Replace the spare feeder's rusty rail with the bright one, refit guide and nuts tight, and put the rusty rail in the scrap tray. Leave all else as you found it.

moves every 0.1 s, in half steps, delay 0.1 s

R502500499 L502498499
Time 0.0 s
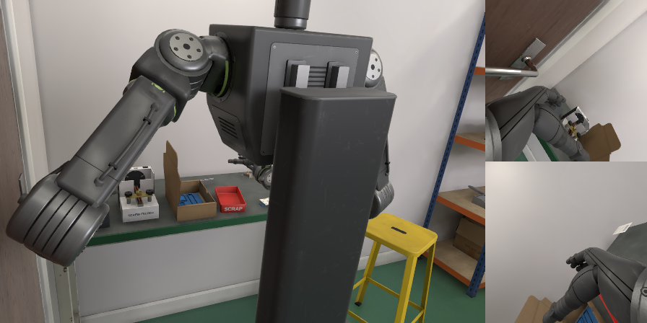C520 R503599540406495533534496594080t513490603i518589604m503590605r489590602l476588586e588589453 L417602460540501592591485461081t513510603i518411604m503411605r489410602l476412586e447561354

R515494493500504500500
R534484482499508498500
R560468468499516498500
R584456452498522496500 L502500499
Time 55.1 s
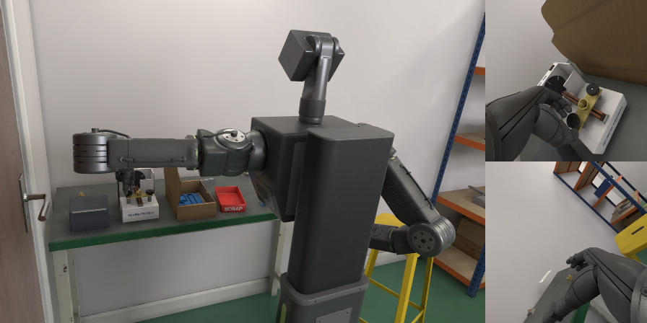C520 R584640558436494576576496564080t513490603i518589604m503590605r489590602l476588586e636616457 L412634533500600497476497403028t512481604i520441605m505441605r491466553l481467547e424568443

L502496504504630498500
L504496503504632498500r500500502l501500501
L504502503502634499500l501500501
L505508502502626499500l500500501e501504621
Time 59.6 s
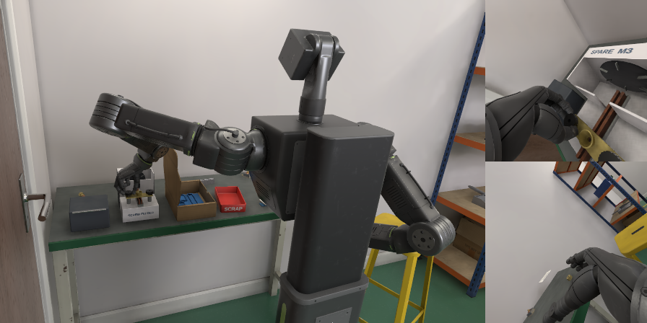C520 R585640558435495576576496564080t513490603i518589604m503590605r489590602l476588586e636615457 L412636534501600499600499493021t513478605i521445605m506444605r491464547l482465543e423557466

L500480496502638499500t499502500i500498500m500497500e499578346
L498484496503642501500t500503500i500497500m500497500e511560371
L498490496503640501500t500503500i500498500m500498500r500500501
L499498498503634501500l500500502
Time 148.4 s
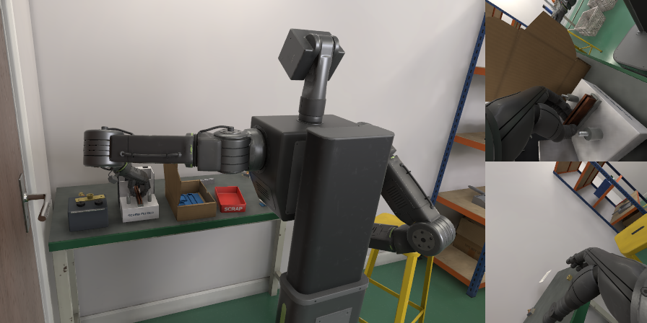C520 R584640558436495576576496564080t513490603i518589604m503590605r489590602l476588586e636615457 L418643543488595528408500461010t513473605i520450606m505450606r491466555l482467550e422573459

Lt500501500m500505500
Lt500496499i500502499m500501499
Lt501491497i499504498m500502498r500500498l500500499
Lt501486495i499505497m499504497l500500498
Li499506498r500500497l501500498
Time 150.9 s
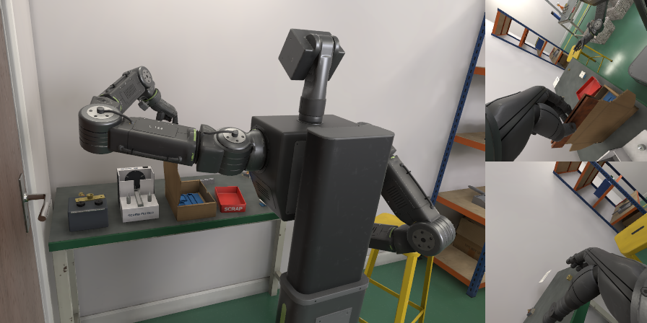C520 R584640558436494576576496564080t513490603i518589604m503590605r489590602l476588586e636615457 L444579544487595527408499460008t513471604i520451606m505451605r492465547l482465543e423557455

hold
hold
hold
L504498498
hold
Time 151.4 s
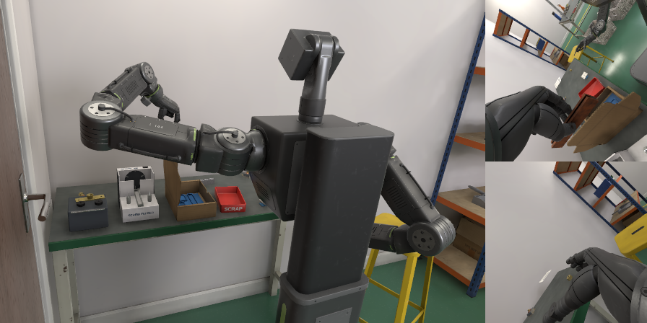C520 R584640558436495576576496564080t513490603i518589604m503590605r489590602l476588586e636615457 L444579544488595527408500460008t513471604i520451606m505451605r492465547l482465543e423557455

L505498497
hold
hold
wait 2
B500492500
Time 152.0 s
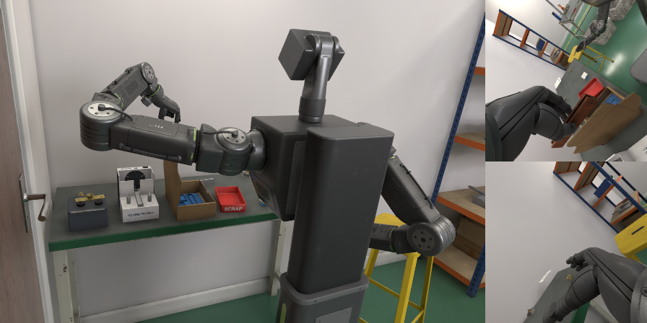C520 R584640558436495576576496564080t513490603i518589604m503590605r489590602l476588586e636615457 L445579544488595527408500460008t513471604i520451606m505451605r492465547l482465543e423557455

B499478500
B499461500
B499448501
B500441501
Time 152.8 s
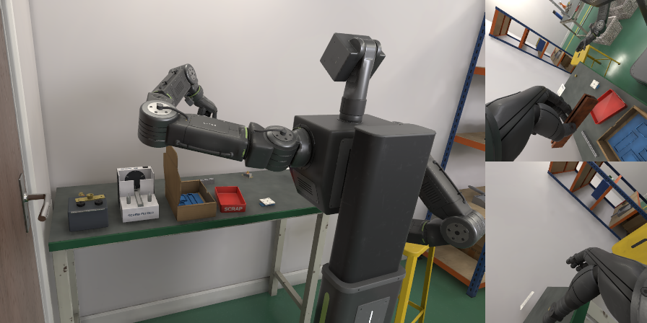C520 R620640573435494576576496565080t513490603i518589604m503590605r489590602l476588586e670615472 L480578559487595527408499460008t513472604i520452605m505451605r491464547l482465543e456557469

B500484500
hold
hold
hold
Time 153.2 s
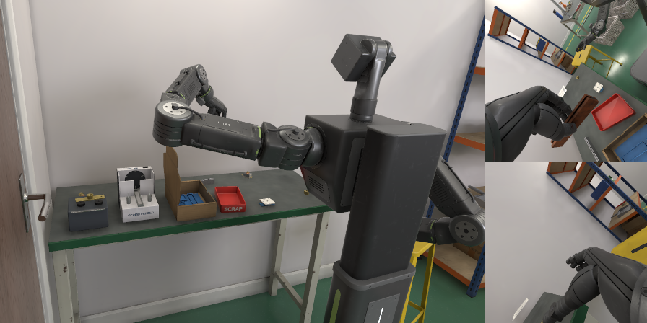C520 R621640574435495576576496565080t513490603i518589604m503590605r489590602l476588586e673615473 L481579559488595527408500460008t513472605i520452605m505451605r491464547l482465543e460557470

hold
hold
hold
hold
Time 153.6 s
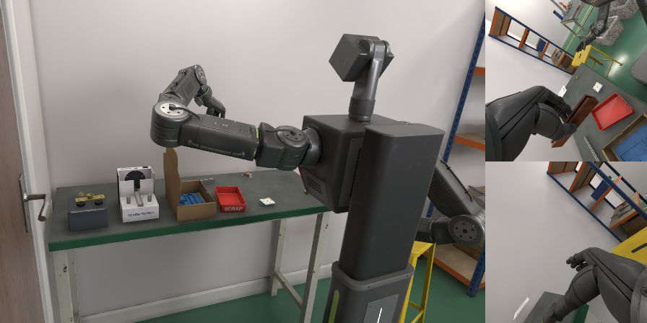C520 R622640574435494576576496564080t513490603i518589604m503590605r489590602l476588586e673615474 L482579560487595527408499460008t513472605i520452605m505451605r491464547l482465543e460557470

hold
L508520503
L518546509
L529578520
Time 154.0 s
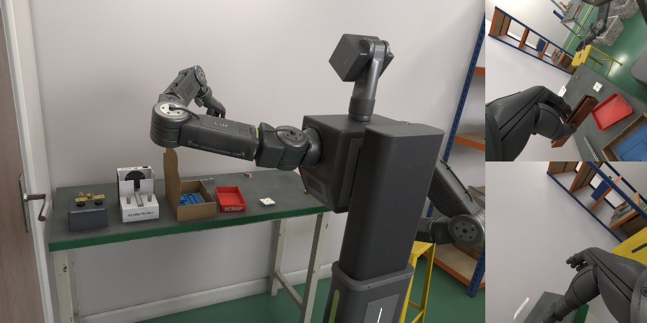C520 R621640574435494576576496564080t513490603i518589604m503590605r489590602l476588586e673615474 L483584561488595527408499460008t513472605i520452605m505451605r491464547l482465543e460558471

L533600524
L538616529
L540624528e497522528
L542624529e498518534
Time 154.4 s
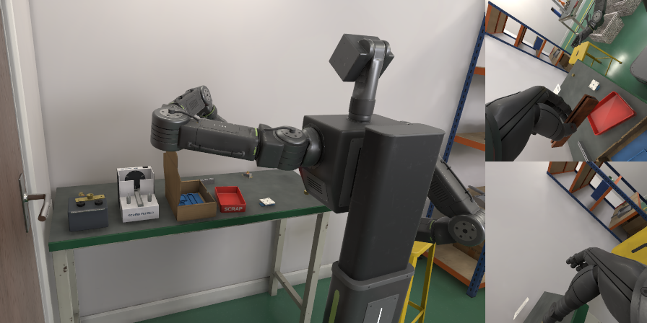C520 R621640574435495576576496564080t513490603i518589604m503590605r489590602l476588586e673615473 L488601565488595527408499460008t513472605i520452605m505451605r491464547l482465543e459562474

L542624529
L541624527
L541624527
L540620528502498499500
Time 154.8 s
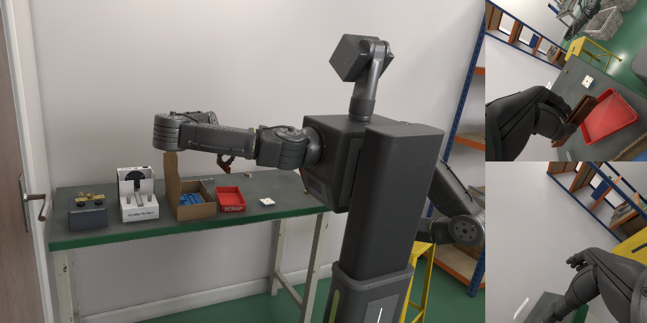C520 R621640574435495576576496564080t513490603i518589604m503590605r489590602l476588586e673615473 L495623570487595527408499460008t513472605i520452605m505451605r491464547l482465543e459566481

L537612527
L532590521e508526549
L524566513
L514536507
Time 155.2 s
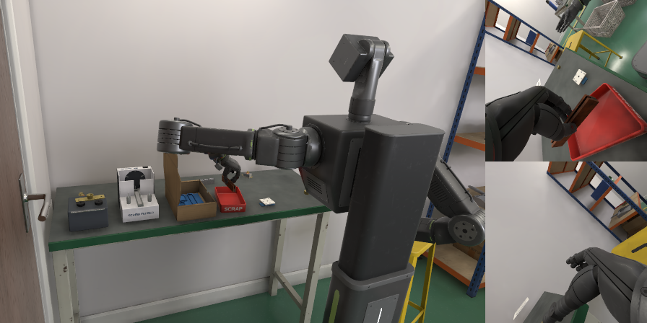C520 R621640574435495576576496564080t513490603i518589604m503590605r489590602l476588586e673615473 L500640574488595527409500459008t513472605i520452605m505451605r491464547l482465543e460571490

hold
hold
hold
hold
hold
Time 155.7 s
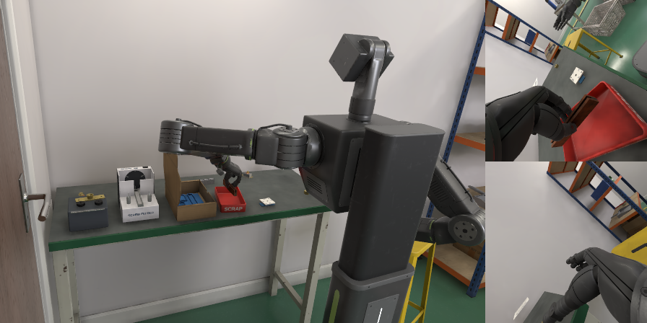C520 R621640574435495576576496564080t513490603i518589604m503590605r489590602l476588586e673615474 L501642575488595527409500459008t513472605i520452605m505451605r491464547l482465543e461572491

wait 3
L500496500
hold
Lt502488496i499506498
hold
hold
L500516496500502500500
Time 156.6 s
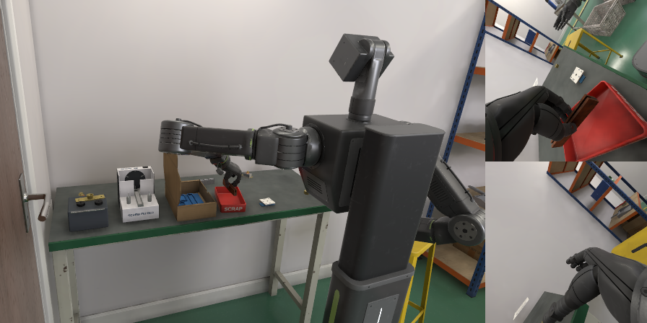C520 R621640574435495576576496564080t513490603i518589604m503590605r489590602l476588586e673615474 L500642575488595527409500459008t513472604i520451605m505451605r491464547l482465543e461572491

L499534494
L499552494
L501554497
L501548497
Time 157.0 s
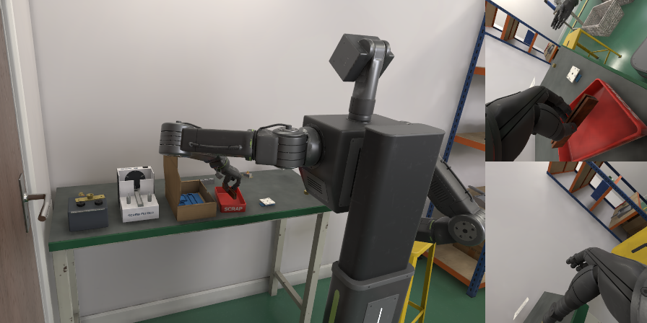C520 R621640574435495576576496564080t513490603i518589604m503590605r489590602l476588586e673615474 L500649574488595527408500460008t513472604i520451605m505451605r491464547l482465543e461576492

L504536498
L503524496
L504516498
L501510497
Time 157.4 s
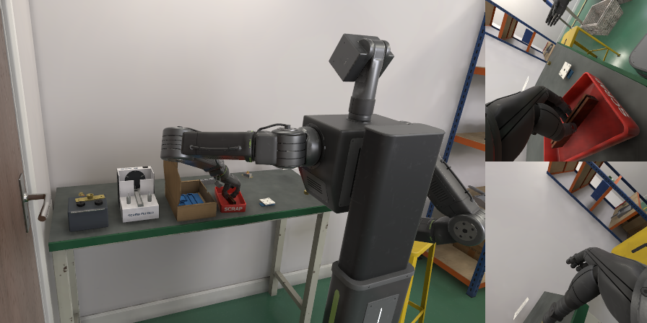C520 R621640574435495576576496564080t513490603i518589604m503590605r489590602l476588586e673615474 L500655574488595527408500460008t513472604i520451605m505451605r491464547l482465543e462579493

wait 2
Lt500491497i499505498m500504498
Lt500497499i500502499m500501499
Lt500501500i500499500m500499500
Lt500501500i500498500m500499500
Lt500502500i500498500m500498500
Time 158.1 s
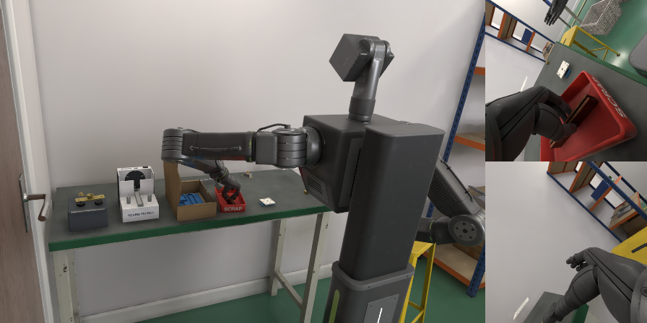C520 R621640574435494576576496564080t513490603i518589604m503590605r489590602l476588586e673615474 L500656574488595527408500460011t513473605i520450605m505450605r491464547l482465543e462579493

Lt500502500i500497500m500497500
Lt500505500i500494500m500494500r500501501l500500501
Li500494500r500501504l500500502
Lr500501503l501502504
Lm500498500r500501505l500501502
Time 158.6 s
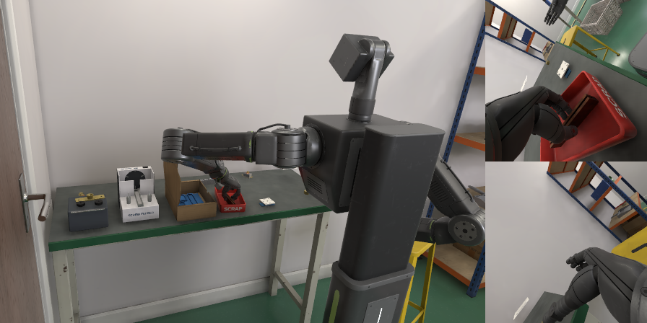C520 R621640574435495576576496564080t513490603i518589604m503590605r489590602l476588586e673615474 L500656574488595527408500460021t512478605i520444605m505444605r491465549l481465544e462579493

L502496499l501502504
L502478499r500501504
L500456500l501501503e496472495
L497440504498496501500e495466494
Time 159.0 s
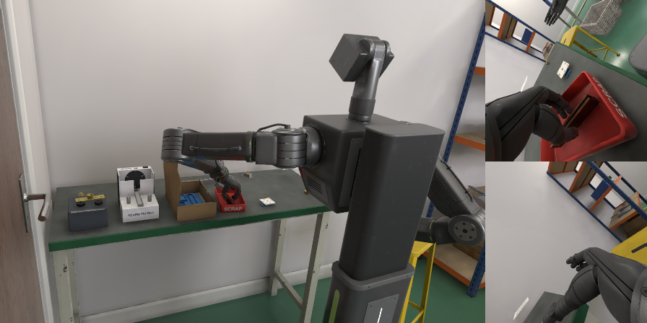C520 R621640574435495576576496564080t513490603i518589604m503590605r489590602l476588586e673615474 L500654574488595527408500460023t512478605i520443605m505443605r491466554l482467549e462577493

L494438511497486499500r500500501l500500501e496464495
L479456536496460497500e501470511
L464476561494434496500e507470534
L450492583493412494500e515470561
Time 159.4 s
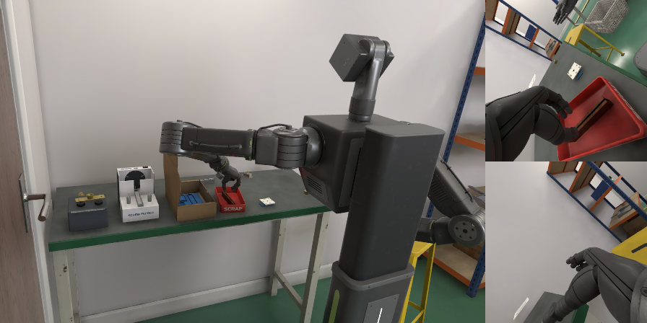C520 R621640574435494576576496564080t513490603i518589604m503590605r489590602l476588586e673615474 L498645577485596524415500448023t512478605i520443605m505443605r491466555l482467550e461572494

Re502502499 L444500592493402494500e521484569
L442500598496396497500
L440498599498394501500
L440498599501392506500
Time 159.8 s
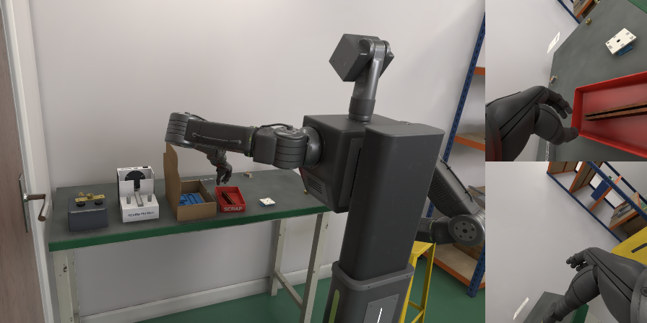C520 R621640574435495576576496564080t513490603i518589604m503590605r489590602l476588586e673615474 L488645593479597508456498410023t512478605i520443605m505443605r491466555l482467550e466571506

L438498599501392511500
L441500596502396514500e571526610
L445500590501404517500
L457500573503422516500
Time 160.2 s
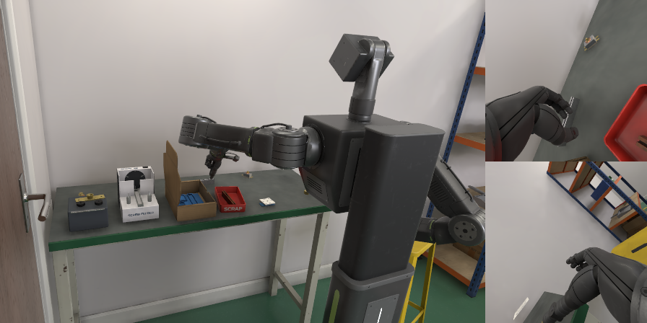C520 R621640574435495576576496564080t513490603i518589604m503590605r489590602l476588586e673615474 L476645611473596490524497403023t512478605i520443605m505443605r491466555l482467550e476575524

L469498552501442513500
L484498527502466508500
L493500510
hold
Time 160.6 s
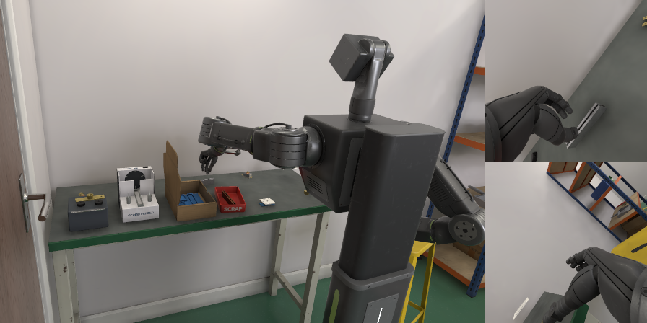C520 R622640574435495576576496564080t513490603i518589604m503590605r489590602l476588586e674615474 L472645618472594484548499412023t512478605i520443605m505443605r491466555l482467550e486578533

hold
hold
hold
hold
L498520496t500501500i500499500m500499500
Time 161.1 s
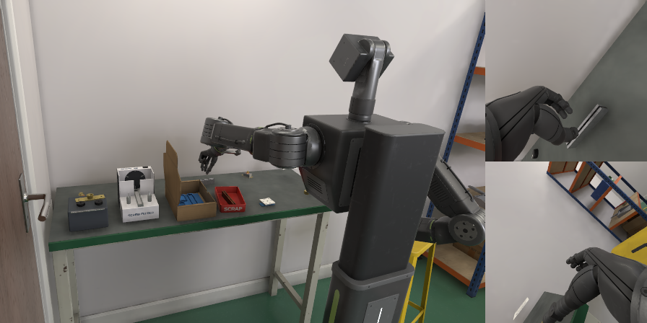C520 R622640574435495576576496564080t513490603i518589604m503590605r489590602l476588586e674615474 L472645618471594484549500413023t512478605i520443605m505443605r491466555l482467550e486578533

L493542494
L489554492
L489548490
L491536491
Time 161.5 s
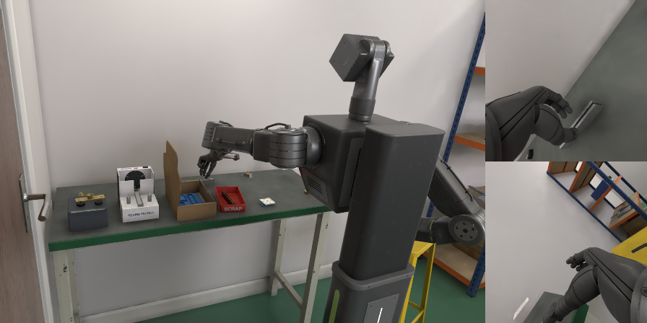C520 R621640574435495576576496564080t513490603i518589604m503590605r489590602l476588586e674615474 L470653617471594483549500413025t512479605i520442605m505442605r491466555l482467550e487583534

L492526493
L496516495
hold
hold
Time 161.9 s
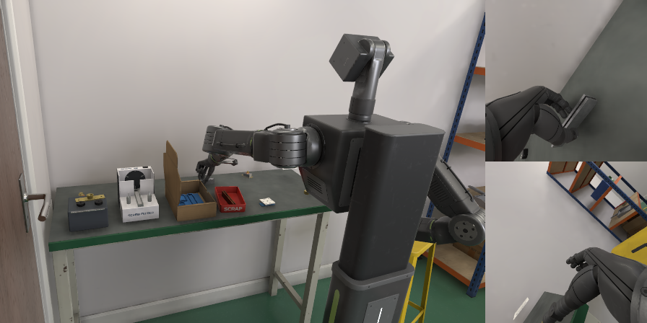C520 R621640574435495576576496564080t513490603i518589604m503590605r489590602l476588586e674615474 L469657616471594483549500413025t512479605i520442605m505442605r491466555l482467550e488585533

hold
Lt500497500i500503500m500502500
Lt500494500i500505500m500505500
Li500505500
Lt500495500i500505500m500505500
Lt500495500i500505500m500505500
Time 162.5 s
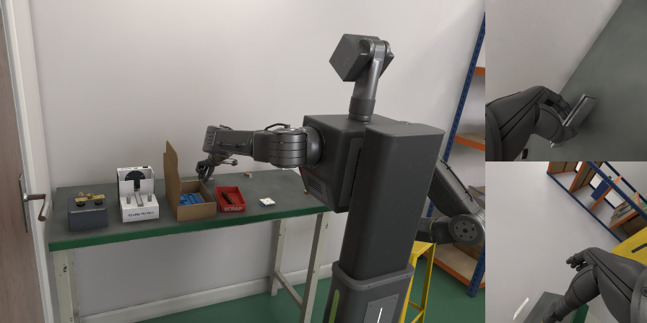C520 R621640574435494576576496564080t513490603i518589604m503590605r489590602l476588586e674615474 L469657616471594484549500413015t512474605i520447605m505446605r491466555l482467550e488585533

Lt500496500i500505500m500505500
Lt500495500i500506500m500505500
Lt500497499i500502499m500501499
Lt501493497i499503498m500502498r500500499l500500499
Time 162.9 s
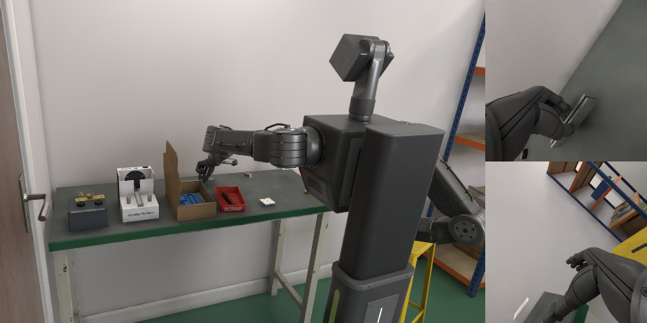C520 R621640574435494576576496564080t513490603i518589604m503590605r489590602l476588586e674615474 L469656616471594484549500413009t512472605i520450606m506450606r491466555l482467550e488585533

Lt501488495i499505497m499504497r500500497l501500498
L501496497t501487496i499506498m499505498
L501480497t501489496i499506498l501499498
L501460497r500500498l501500498e488472499
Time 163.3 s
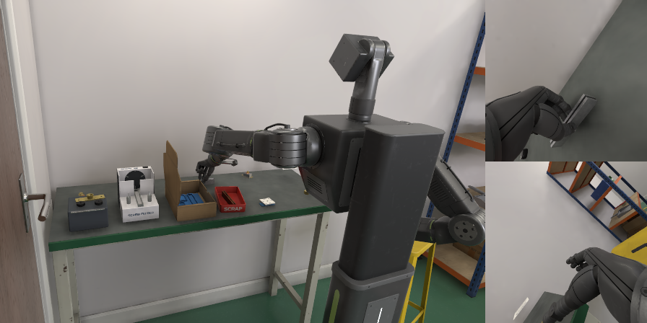C520 R621640574435495576576496564080t513490603i518589604m503590605r489590602l476588586e674615474 L469657616471594484549500413008t512470604i520450605m505450605r491466553l482467548e488585533

L499444498m500506498r500500498
L501436497r500500498l500500498
L502428499
L502420499t501489497r500500498l500500498
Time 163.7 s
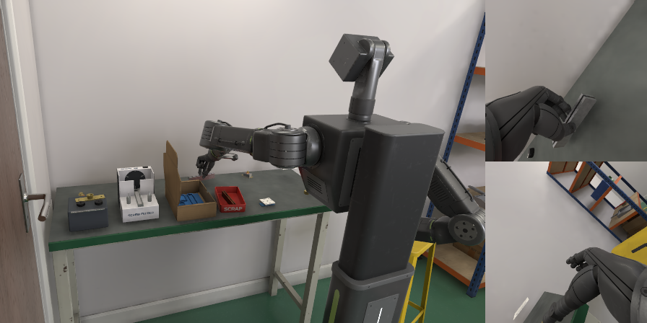C520 R621640574435494576576496564080t513490603i518589604m503590605r489590602l476588586e674615474 L469648616471594484549500413008t512471604i520450605m505450605r491466551l482467546e485578532

L502402499
Re498502501 L501384497e484440490
L499370498m500505497r500499498l500499499e486434489
L501366497e490432489
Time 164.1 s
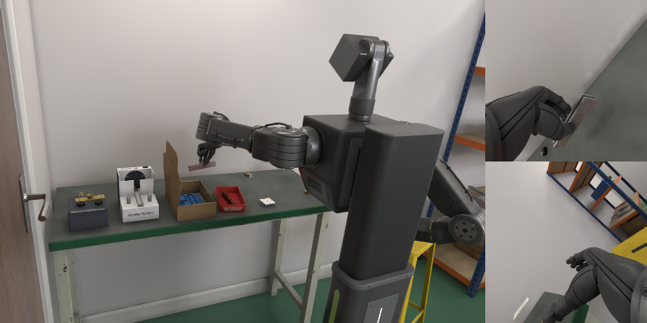C520 R621640574435494576576496564080t513490603i518589604m503590605r489590602l476588586e674615474 L469631616471594484549500413008t512471604i520450605m505450605r492467549l482467544e481569530

L501368497e496436491
L502376499e501440493
L502398499
L502424499
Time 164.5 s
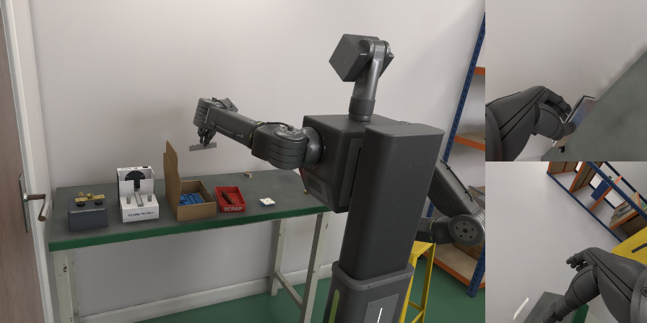C520 R621640574435494576576496564080t513490603i518589604m503590605r489590602l476588586e674615474 L469609616471594484549500413008t512471604i520450605m506450605r492466548l482466544e481559528

L502456499
hold
hold
hold
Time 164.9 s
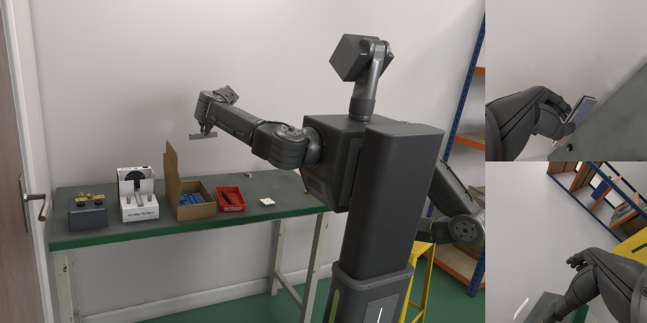C520 R621640574435495576576496564080t513490603i518589604m503590605r489590602l476588586e674615474 L469602616471594484549500413008t512471604i520450605m506450605r492466548l482466544e481556528

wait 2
L501498497
L501500497
hold
L501498497
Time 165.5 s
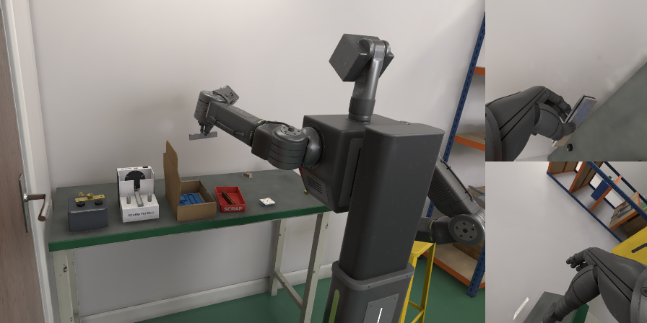C520 R621640574435495576576496564080t513490603i518589604m503590605r489590602l476588586e674615474 L469602616471594484549500413008t512471604i520450605m506450605r492466548l482466544e481557528

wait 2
B500504500
B500514500
B500529500
B500544499
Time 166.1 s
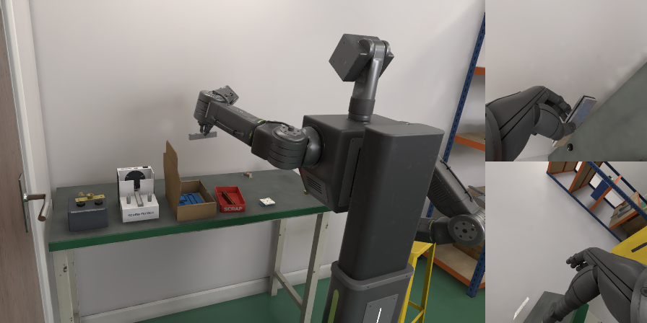C520 R618641572435494576576497565080t513490603i518589604m503590605r489590602l476588586e669615471 L466602615470594483549500413008t512471604i520450605m506450605r492466548l482466544e476557526

B500554499
L492500493 B500560499
B499560500
B499555499
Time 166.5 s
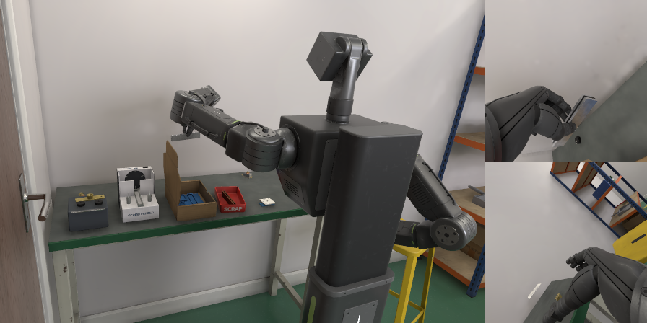C520 R595640562436495576576496564080t513490603i518589604m503590605r489590602l476588586e647615462 L443603605471594484549500413008t512471604i520450605m506450605r492466548l482466544e455557516

B500545499
B500532500
B500517500
hold
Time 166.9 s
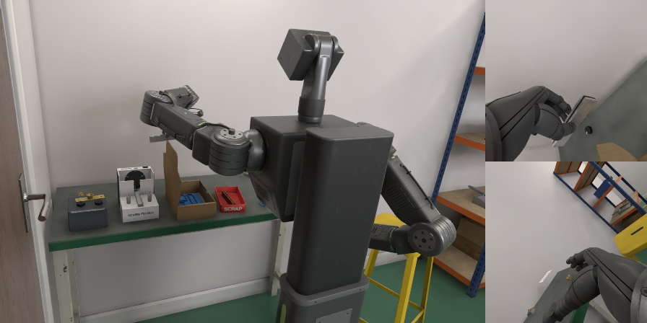C520 R582640556436495576577496564080t513490603i518589604m503590605r489590602l476588586e635615456 L429603599471594484549500413008t512471604i520450605m506450605r492466548l482466544e442557511

hold
hold
hold
hold
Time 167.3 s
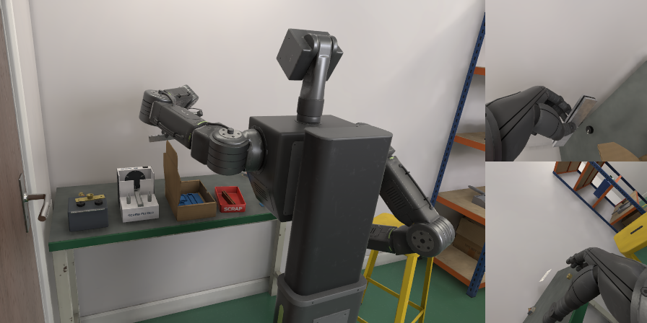C520 R584640556436494576577496564080t513490603i518589604m503590605r489590602l476588586e635615456 L432602599471594484548500413008t512471604i520450605m506450605r492466548l482466544e442557511

hold
hold
hold
L494482483502512499500
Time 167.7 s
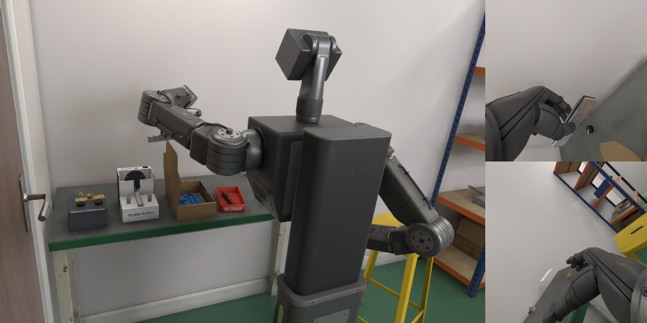C520 R583640556436495576577496564080t513490603i518589604m503590605r489590602l476588586e635615456 L431602599471594484549500413008t512471604i520450605m506450605r492466548l482466544e442557511

L483464464501524497500
L469440437502542495500
L458426420503552492500
L453416409503562492500
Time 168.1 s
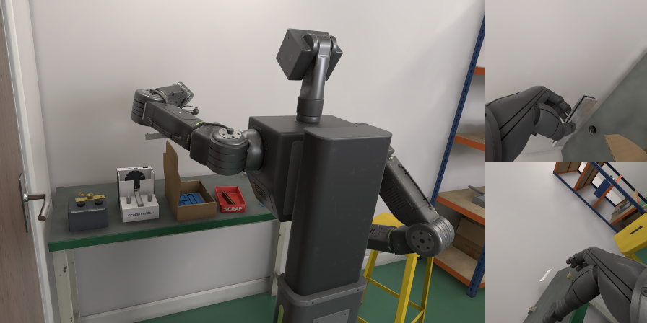C520 R583640556436494576577496564080t513490603i518589604m503590605r489590602l476588586e635615456 L426595591471595490530500405008t512471604i520450605m506450605r492466548l482466544e433554499

L453418403503568492500
L455430395505576496500
L459446384505582497500
L464472376505588502500e468526369
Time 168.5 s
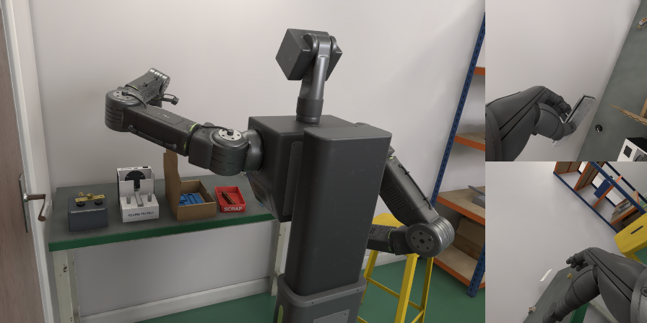C520 R583640556436494576577496564080t513490603i518589604m503590605r489590602l476588586e635615456 L419584577472596503494501400008t512471604i520450605m506450605r492466548l482466544e424555477

L470498369505590506500
L479522369506590508500
L485540373507588510500
L493558380507582510500
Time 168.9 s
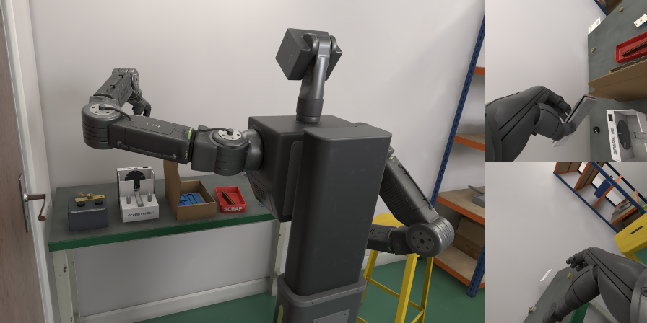C520 R583640556436494576577496564080t513490603i518589604m503590605r489590602l476588586e635615456 L414585553475594523439503421008t512471604i520450605m506450605r492466548l482466544e420562456

L499572390507574510500
L511590409506562508500
L519604427503548507500
L528616452502532504500
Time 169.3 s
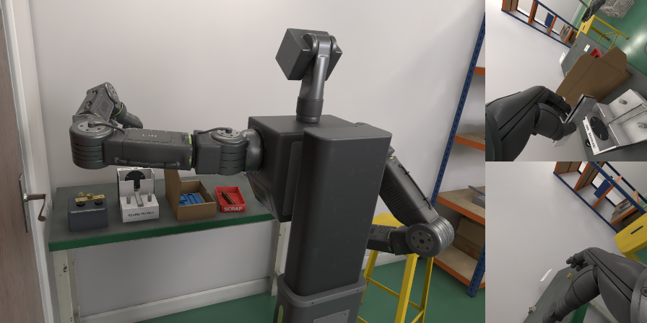C520 R583640556436494576577496564080t513490603i518589604m503590605r489590602l476588586e635615456 L414600537481592535413502450008t512471604i520450605m506450605r492466548l482466544e422567442

L533620467499520503500
L536620479501512502500
L534612482501508502500
L529590486501506502500
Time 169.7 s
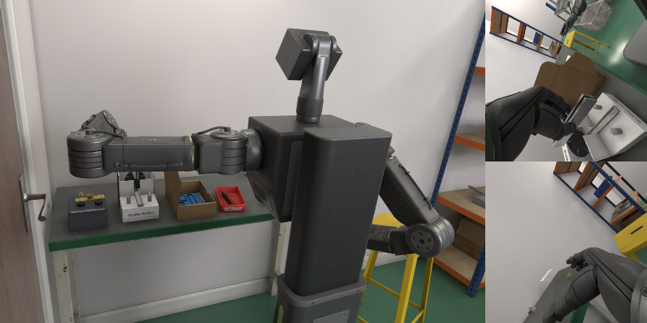C520 R583640556436495576577496564080t513490603i518589604m503590605r489590602l476588586e634615456 L419618533483591537409501458008t512471604i520450605m506450605r492466548l482466544e423570438

L524564489
L515534493
hold
hold
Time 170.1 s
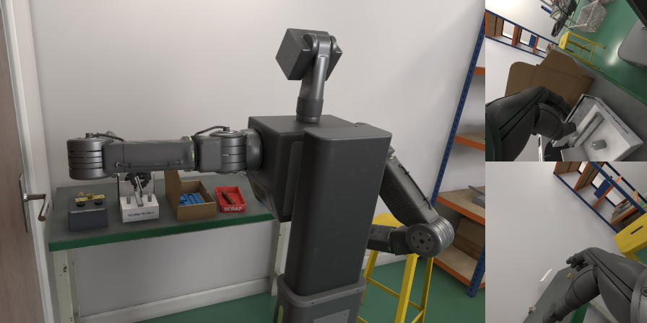C520 R583640556436495576577496564080t513490603i518589604m503590605r489590602l476588586e634615456 L422629531484591538408500460008t512471604i520450605m506450605r492466548l482466544e423571438

hold
hold
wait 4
L504496503
hold
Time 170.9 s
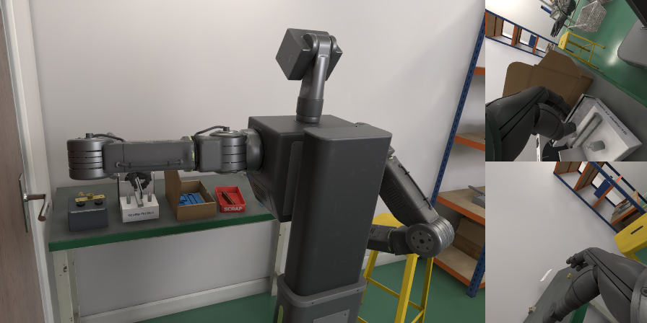C520 R583640556436494576577496564080t513490603i518589604m503590605r489590602l476588586e634615456 L422629531484591538408500460008t512471604i520450605m506450605r492466548l482466544e423571438

hold
hold
hold
L500508513508500503500
L494520529513500505500
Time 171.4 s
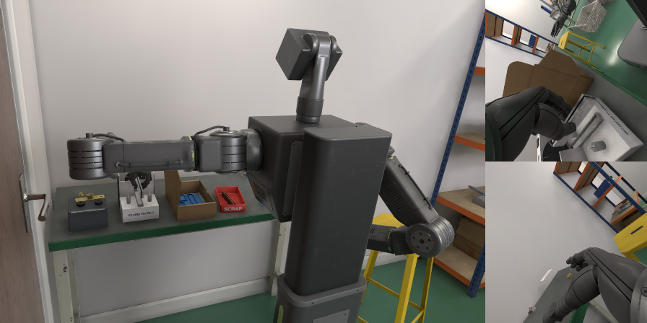C520 R583640556436494576577496564080t513490603i518589604m503590605r489590602l476588586e634615456 L422629532483591539408500460008t512471604i520450605m506450605r492466548l482466544e423571439

L489532543
L485536544508498503500
L485534543e491510546
L487532535e493508543
